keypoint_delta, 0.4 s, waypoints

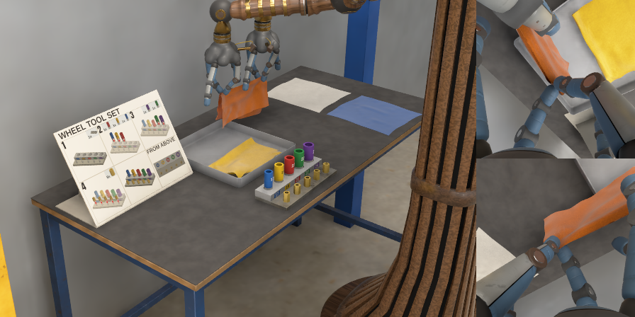R 86 966 2444, 1 100 0, -84 1 54, 0, tips 0 -4 181, 116 0 177, 0 14 182, -116 0 177. L -55 965 2313, 0 100 0, 89 0 -45, 0, tips 0 10 177, 116 0 177, 0 -8 177, -116 0 177. Base. Camera 1166, 0 47 88, 100 0 0

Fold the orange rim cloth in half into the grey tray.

R457500481500500500499500499t500530480i500500500m500457468r500500499 L462500473499500503498499501t500479486i500500500m500530476r500500500 B500500500
